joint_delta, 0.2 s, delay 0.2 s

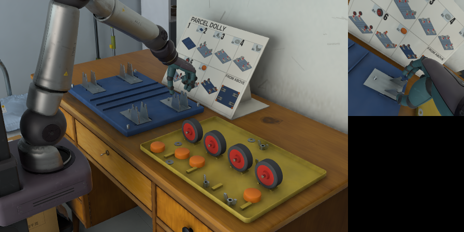R joints 1 19 13 103 -26 23 34, 578 93 94, 0 4 -100, 100 -4 0, 49, tips 15 15 124, 24 79 126, 6 78 125, -10 41 65, -22 40 58. Torso joints 523. Base. Camera -258 -977 661, 54 71 -44, 80 -60 0

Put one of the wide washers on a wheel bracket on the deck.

R503497504498505506494499t500500500i499500500m500500500r500499500l500500501
